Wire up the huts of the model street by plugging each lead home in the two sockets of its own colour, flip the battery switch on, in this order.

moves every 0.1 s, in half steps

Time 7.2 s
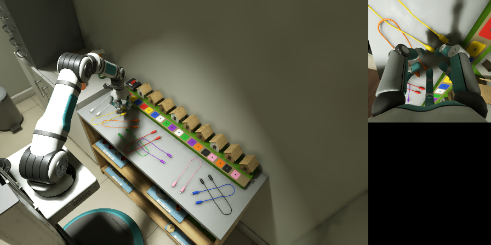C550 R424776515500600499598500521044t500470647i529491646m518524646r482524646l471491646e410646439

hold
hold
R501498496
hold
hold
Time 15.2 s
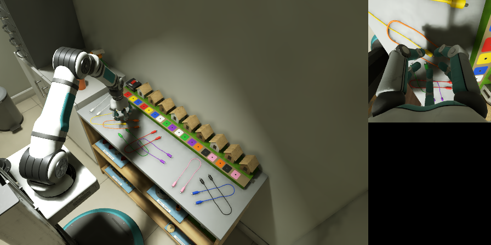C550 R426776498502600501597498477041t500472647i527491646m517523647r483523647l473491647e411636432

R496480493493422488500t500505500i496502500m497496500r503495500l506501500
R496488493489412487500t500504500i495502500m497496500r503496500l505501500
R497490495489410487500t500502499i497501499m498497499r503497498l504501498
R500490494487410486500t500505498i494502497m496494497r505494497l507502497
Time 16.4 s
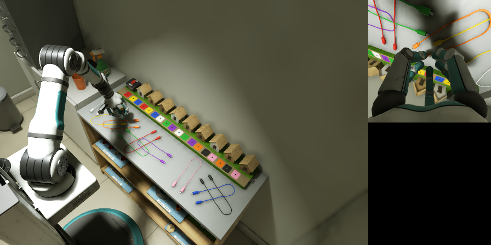C550 R427772496535594497483509598027t500478647i520493647m513517646r487518646l480494646e400634433

R503496503469414486500
R503498505467414485500
R503498505465414485500
R502500507463416484500
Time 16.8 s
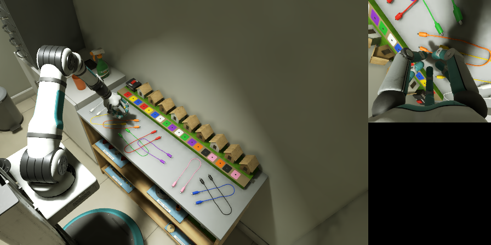C550 R428771498546589501431535564027t500478647i520493647m513517647r487518646l479494647e397635434

R500502508461418482500
R502504509463424482500
R502506507467434485500
R505514505474454489500
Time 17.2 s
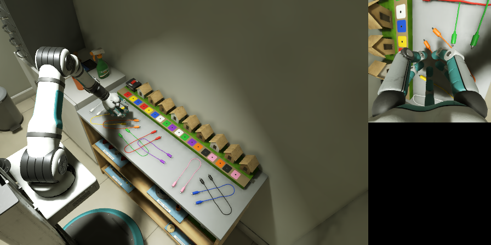C550 R429772500555584505416554507027t500478647i520493647m513517647r487518646l479494647e395638436

R507520504484472492500
R506512502493486496500
hold
hold
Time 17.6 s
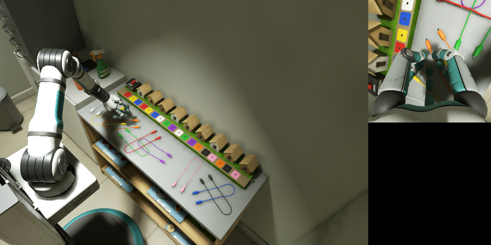C550 R430775501557582506418557491027t500478647i520493647m513517647r487518646l479494647e395641437

hold
R530520504500510500500
R558542507500518500500
R560552507500520500500
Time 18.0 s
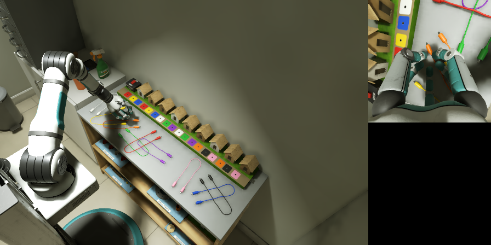C550 R436780502557582502418557497027t500478647i520493647m513517647r487518646l479494647e398646440

R542546505502518501500
R523540500502512499500
R511532499501506498500
R504520499
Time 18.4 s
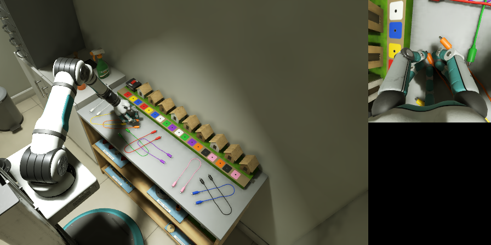C550 R442789503557582497418558505027t500478647i520493647m513517647r487518646l479494647e401656444

R502510499
R501504496
Rm500502501
Rm500503501
Rm500504501r499503502
R503502497t500502500i498501500m499502501r500502502l502500500
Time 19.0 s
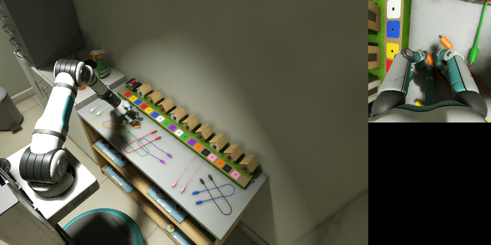C550 R442790503557582497418557505025t500478647i520493647m513515646r487516645l479494647e401657444

Rt500505500i495502500m497499501r502499501l505501500
Rt500505500r503498501
Rt500505500i495502500m497498501r503498501l505502500
Rt500504500i495502500m497498501r503498501l505502500
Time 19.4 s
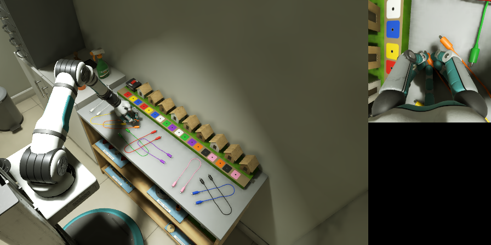C550 R442790503557582497418557505016t500484647i516495647m510513646r490512646l484495647e402657444

Rt500502499i497501498m499499499r502499499l503501498
Rt500503497i495501496m497497497r503498497l505502496
Rt500501500i499500500m498499500r502499500l501500500
Rr502500501
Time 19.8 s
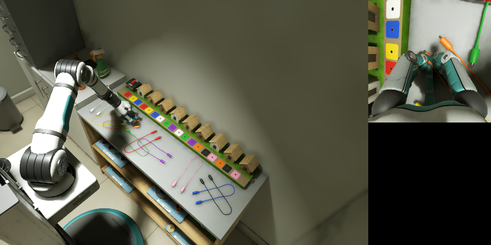C550 R442791503557582497418558505012t500487645i512496645m509511645r491511645l488496645e402657444

hold
Rm497500501r503500501
Rr503500500
hold
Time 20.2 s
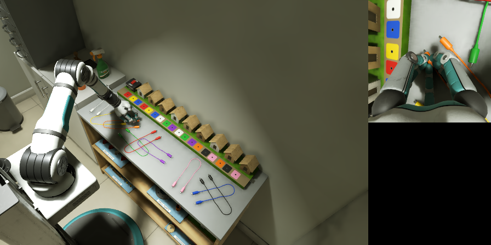C550 R442790503558582497418558505011t500486647i513496647m509510647r491510647l487495647e402657444

Rm497500499
R501498498m496501499r503501499
R501490498r504501499
R496476499m496501499
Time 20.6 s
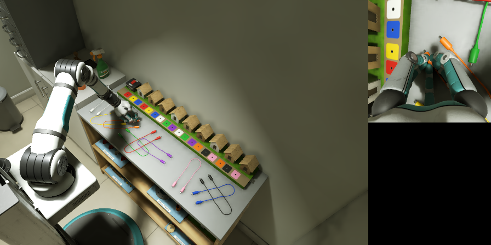C550 R442790503558582497418558505012t500486647i513496647m509511647r491511647l487495647e402656444

R481456501502498501500
R461436506504492501500m496500498
R444414510508488500500r505500498
R433400511508488500500
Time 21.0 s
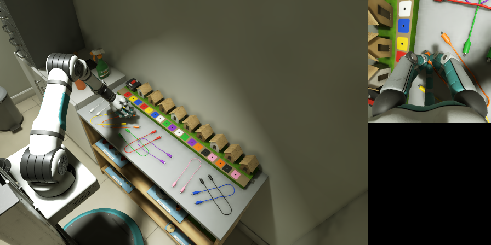C550 R435777505557582502418557502012t500486647i513496647m509511647r491511647l487496647e397646440

R425392511510486501500m495499498r505499498
R423394511510484501500
R417396507510484501500r505499498
R412400504510484501500
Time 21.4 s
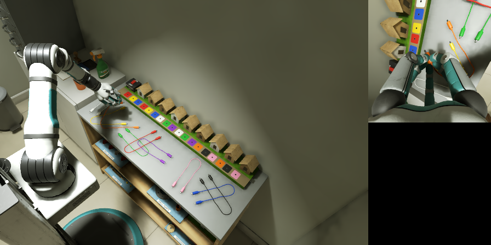C550 R418755508556581515418557497012t500486647i513496647m509512647r491512647l487496647e389629429

R409402501512482501500m494499498
R409404501512482501500m494498498
R417400501514484504500r506498498
R430394500515486504500
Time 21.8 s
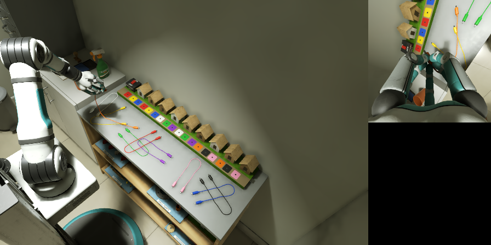C550 R399734509552580530418557492012t500486647i513496647m509511647r491511647l487496647e383617416

R458382501519492505500
R485372502521498506500m494498497r506498497
R503366503523500506500m493498497
R510368503525502507500
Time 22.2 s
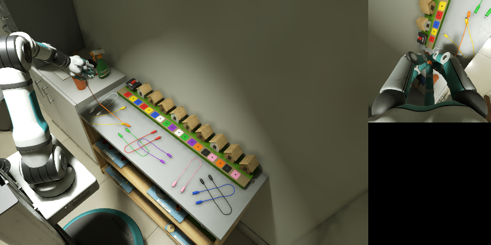C550 R393708510548576544416554497011t500486647i513496647m509511647r492511647l487496647e385606399

R512368503525504507500
R512368503525504507500
R517370498526504505500m493499497
R527380491524504504500
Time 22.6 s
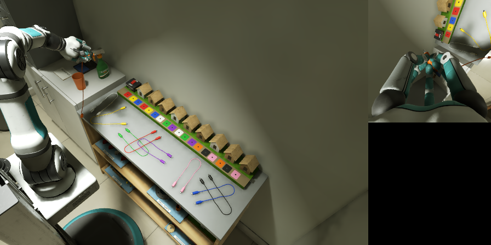C550 R396680512546569556414550510011t500486647i513496647m508511647r492511647l487496647e389600384

R552412466515508504500
R579448442508514502500
R594478423502518501500m493499498r507499498
R600496417501520498500
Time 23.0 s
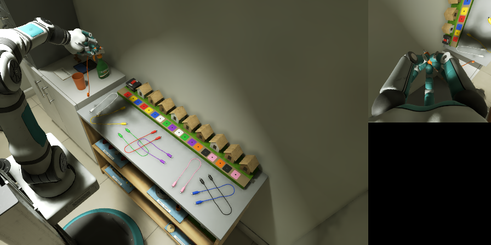C550 R411667501550565557414547521011t500486647i513496647m508510646r492511647l487496647e394597369

R603504415498522499500m492499498r507499497
R603506415498522499500r507499497
R603504415498524501500m492499497
R603504415498528506500
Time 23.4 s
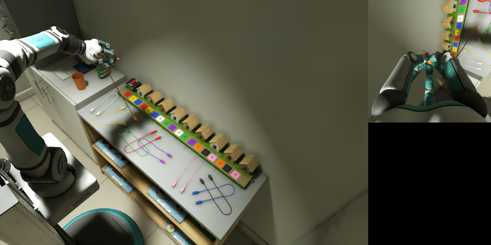C550 R433668483558566548418547534011t500486647i513496647m508511647r491511647l487496647e395596356

R603504415501532511500
R605506414503534513500r508499497
R605506414506536516500
R603504415509538521500
